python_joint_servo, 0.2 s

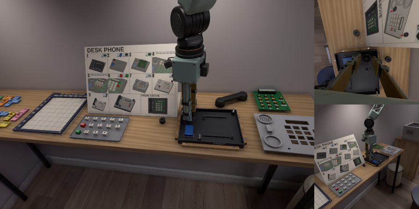R joints 54 50 100 0 30 -40, 504 -644 48, 0 0 -100, -24 -97 0, 46. Torso joints 158. Camera 480 -83 520, 21 -77 -61, -98 -18 -11
arm.servo_j([0.937, 0.870, 1.748, 0.000, 0.526, -0.696])
arm.gripper.move(0.046)
torso.move(0.158)

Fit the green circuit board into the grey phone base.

arm.servo_j([0.958, 0.823, 1.758, 0.018, 0.553, -0.678])
